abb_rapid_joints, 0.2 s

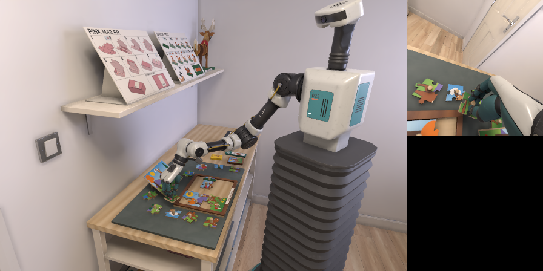R joints 6 31 90 36 -59 -8, 474 -404 86, 0 0 -100, 99 12 0, 4, tips 14 36 124, 23 55 126, 6 55 125, -10 42 60, -21 40 55. Torso joints 431. Base. Camera 973 443 742, -58 -73 -36, -78 62 1
MoveAbsJ [5.8,30.8,90.1,35.6,-59.0,-8.1], vmax, fine, tool0;
g_MoveTo 4.1;
Set_thumb [14.5,35.8,124.4];
Set_index [23.5,55.2,125.6];
Set_middle [5.9,54.5,125.3];
Set_ring [-9.9,41.7,60.4];
Set_little [-21.1,40.0,54.6];
Set_torso [431.0];
Set_base [0.0,0.0,0.0];

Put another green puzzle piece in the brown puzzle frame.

MoveAbsJ [5.8,30.7,90.1,35.4,-59.1,-8.1], vmax, fine, tool0;
g_MoveTo 0.0;
Set_thumb [15.7,41.6,122.4];
Set_index [22.8,51.3,124.3];
Set_middle [5.8,52.3,124.3];
Set_ring [-10.0,41.8,60.5];
Set_little [-20.7,39.9,54.7];
Set_base [-15.9,-14.3,1.4];
